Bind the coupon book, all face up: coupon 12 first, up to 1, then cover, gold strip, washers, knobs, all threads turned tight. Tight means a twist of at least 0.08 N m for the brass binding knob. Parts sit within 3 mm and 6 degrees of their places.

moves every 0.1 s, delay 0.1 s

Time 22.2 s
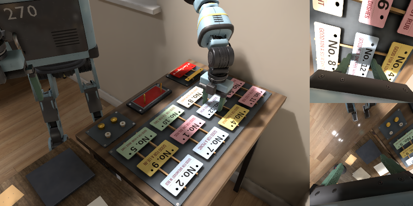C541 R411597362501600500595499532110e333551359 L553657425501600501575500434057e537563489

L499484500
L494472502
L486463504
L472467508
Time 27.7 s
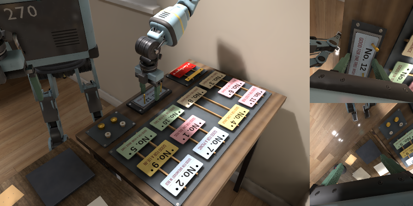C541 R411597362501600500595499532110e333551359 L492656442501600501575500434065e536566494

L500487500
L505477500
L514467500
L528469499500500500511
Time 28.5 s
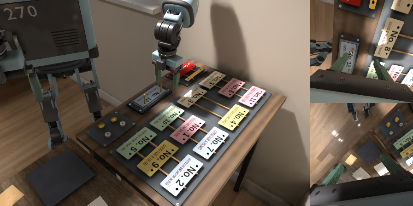C541 R411597362501600500595499532110e333551359 L515641442500600501575500434076e538547503

L557500498
L557500498
L557500498
L557499498
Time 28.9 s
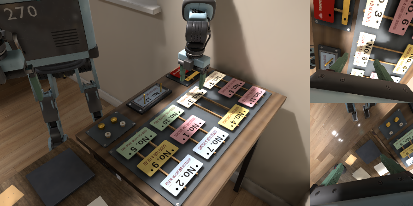C541 R411597362501600500595499532110e333551359 L540641441500600501575500434076e537544505

L557500499
L557500498
L557500498
L557499498
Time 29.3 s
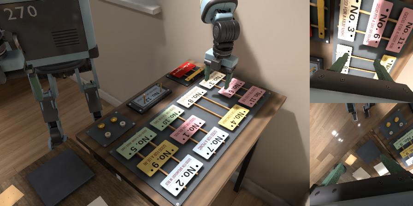C541 R411597362501600500595499532110e333551359 L564641440500600501575501434076e538548501

L557500499
L554502499500501499500
L549505498
L544508499e499523465
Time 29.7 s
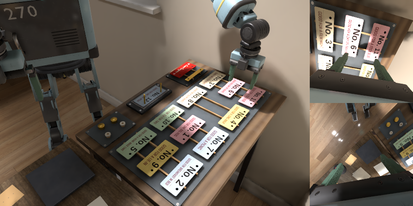C541 R411597362501600500595499532110e333551359 L587642440500600500575500434076e538558492

L533516499e497522463
L522521499e495521466
L510521500e495516477
L504513500e497509489
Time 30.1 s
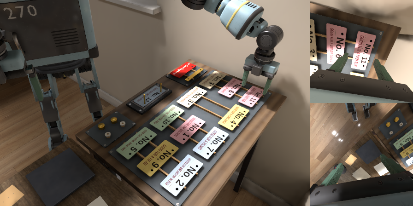C541 R411597362501600500595499532110e333551359 L597649439500600500575500434076e537567478

L501506501
hold
hold
hold
hold
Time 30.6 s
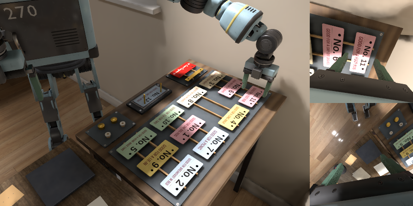C541 R411597362501600500595499532110e333551359 L597651439501600501575500434076e536568477

L500504500500500500492
L500508500
L500512500
L500512500
L499510500
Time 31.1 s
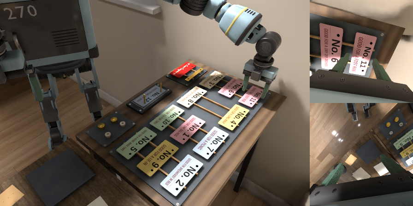C541 R411597362501600500595499532110e333551359 L598654440501600501575500434068e535570474

L500507500
hold
hold
hold
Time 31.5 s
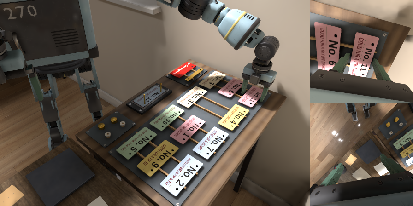C541 R411597362501600500595499532110e333551359 L597657440501600501575500434068e534572472

L500500500500500501483
hold
L499500499500500500500
hold
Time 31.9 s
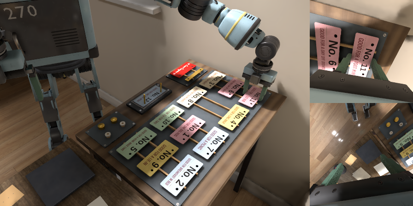C541 R411597362501600500595499532110e333551359 L597657439500600501575500434057e534572472

L500496501
L500488500
L497477500
L491469500
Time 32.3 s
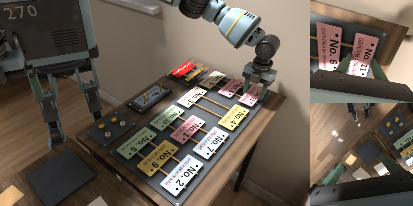C541 R411597362501600500595499532110e333551359 L597653439500600501575500434057e536568477

L484466501
L472474501
L461483501
L453491501
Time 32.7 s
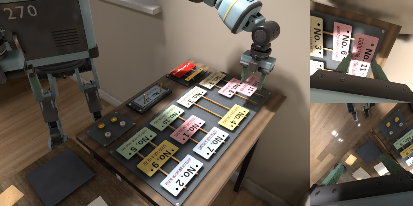C541 R411597362501600500595499532110e333551359 L588641440501600501575500434057e538556493

L448496501
L444500501
L443501501
L443501501
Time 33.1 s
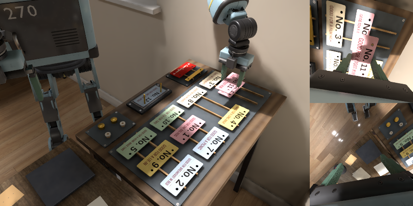C541 R411597362501600500595499532110e333551359 L566639440501600501575500434057e538547502

L444501501
L444501501
L444501501
L444501502
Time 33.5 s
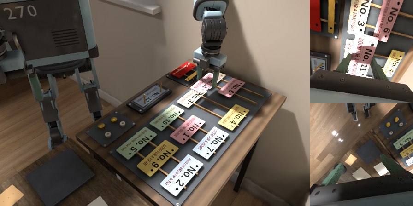C541 R411597362501600500595499532110e333551359 L542640441501600501575500434057e537543505

L445500502
L445500502
L444500501
L445500501
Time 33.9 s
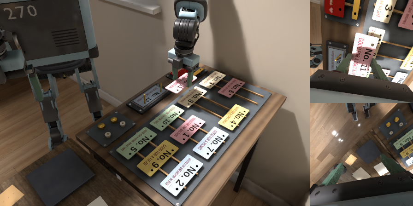C541 R411597362501600500595499532110e333551359 L518640442501600501575500434057e537546504

L447501501
L454503501
L463505501e500522485
L475507501
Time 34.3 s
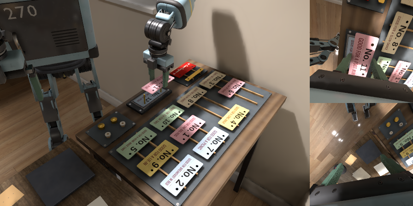C541 R411597362501600500595499532110e333551359 L497640442501600501575500434057e538556498

L488508500
L495507501
hold
hold
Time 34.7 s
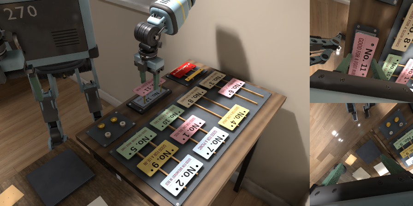C541 R411597362501600500595499532110e333551359 L492643442500600501575500434057e537559496

hold
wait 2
L501502500
L501503500
L501504500
